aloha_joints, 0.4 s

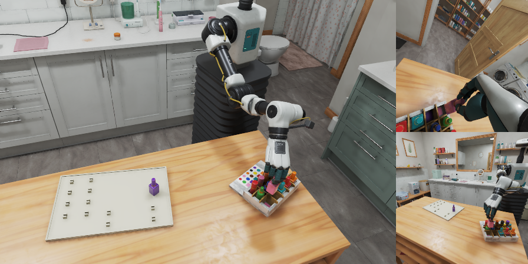R joints 55 8 61 -14 -81 29, 672 -369 180, 4 -2 -100, 81 -59 4, 9, tips 14 35 124, 21 58 125, 4 59 125, -10 40 66, -22 39 59. Torso joints 386. Base. Camera 1052 -991 923, -62 45 -64, 55 83 6
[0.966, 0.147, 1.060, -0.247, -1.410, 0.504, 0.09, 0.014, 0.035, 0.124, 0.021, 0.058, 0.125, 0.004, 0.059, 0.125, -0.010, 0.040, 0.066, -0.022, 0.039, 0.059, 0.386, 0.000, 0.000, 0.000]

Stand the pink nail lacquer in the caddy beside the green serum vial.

[0.919, 0.128, 0.967, -0.316, -1.294, 0.633, 0.00, 0.016, 0.042, 0.122, 0.020, 0.052, 0.124, 0.004, 0.058, 0.125, -0.010, 0.040, 0.065, -0.021, 0.039, 0.059, 0.386, 0.000, 0.000, 0.000]
